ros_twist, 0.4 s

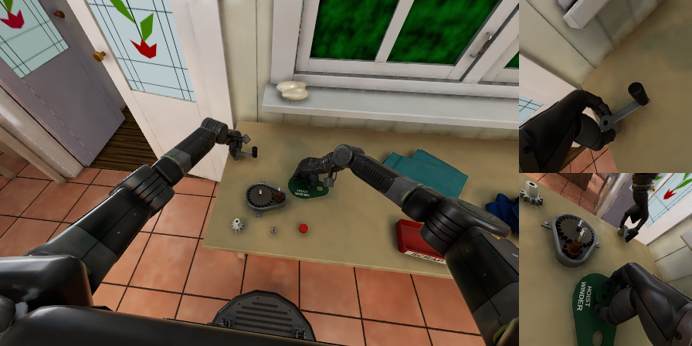R 559 -102 21, 0 0 -100, 42 91 0, 19, tips 16 23 124, 16 70 125, 6 45 63, -10 42 56, -22 42 51. L 675 184 40, 0 0 -100, -99 17 0, 24, tips 16 -27 124, 24 -65 125, 7 -66 125, -10 -43 56, -22 -42 51. Base. Head 7 51. Camera 76 9 679, 61 8 -79, 12 -99 0

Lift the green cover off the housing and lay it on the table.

right_twist: {linear: {x: -0.001, y: 0.000, z: -0.002}, angular: {x: 0.00, y: 0.00, z: 0.00}}
right_gripper: {position: 0.029}
right_thumb: {thumb_x: -0.001, thumb_y: -0.022, thumb_z: 0.000}
right_index: {index_x: -0.001, index_y: 0.022, index_z: 0.001}
right_middle: {middle_x: 0.000, middle_y: -0.001, middle_z: 0.007}
right_ring: {ring_x: 0.001, ring_y: -0.002, ring_z: 0.006}
right_little: {little_x: 0.000, little_y: -0.005, little_z: 0.005}
left_twist: {linear: {x: 0.000, y: 0.000, z: 0.000}, angular: {x: 0.00, y: 0.00, z: 0.00}}
left_gripper: {position: 0.009}
left_thumb: {thumb_x: 0.000, thumb_y: 0.000, thumb_z: 0.000}
left_index: {index_x: 0.000, index_y: 0.000, index_z: 0.000}
left_middle: {middle_x: 0.000, middle_y: 0.000, middle_z: 0.000}
left_ring: {ring_x: 0.000, ring_y: 0.000, ring_z: 0.000}
left_little: {little_x: 0.000, little_y: 0.000, little_z: 0.000}
cmd_vel: {linear: {x: 0.000, y: 0.000}, angular: {z: 0.000}}
head: {pan: 0.00, tilt: 0.00}
